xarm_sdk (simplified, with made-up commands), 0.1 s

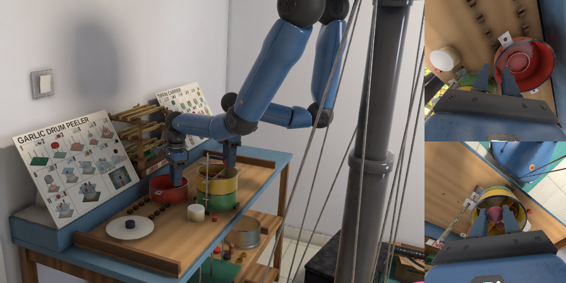R 369 -81 951, 0 0 -100, -71 70 0, 34. L 530 34 886, 0 0 -100, 78 -62 0, 30. Base. Camera -168 1253 1480, 40 -87 -30, -91 -42 3
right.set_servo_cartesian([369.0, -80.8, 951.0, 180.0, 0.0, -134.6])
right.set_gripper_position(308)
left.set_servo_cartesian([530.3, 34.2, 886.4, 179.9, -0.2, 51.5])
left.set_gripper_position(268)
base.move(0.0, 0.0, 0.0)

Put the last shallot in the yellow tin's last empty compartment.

right.set_servo_cartesian([367.3, -79.5, 938.1, 180.0, 0.0, -134.6])
right.set_gripper_position(4)
base.move(-0.1, 0.2, 0.0)
